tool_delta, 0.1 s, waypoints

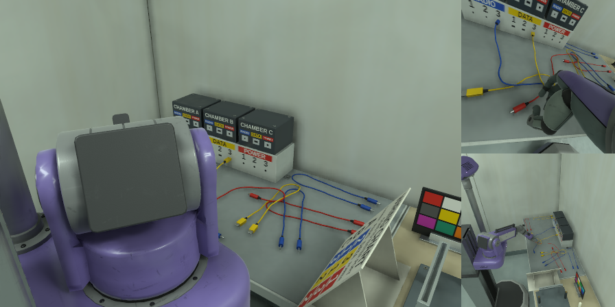R -212 624 899, -20 96 19, 87 9 48, 6, tips 18 30 104, 18 66 105, 6 36 87, -9 31 78, -18 32 70. Base. Camera 1423, -1 46 89, 100 2 0

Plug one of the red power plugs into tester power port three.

R501509486500500499497t500502499i500498500m500500499r500500499l500500501 B500499500
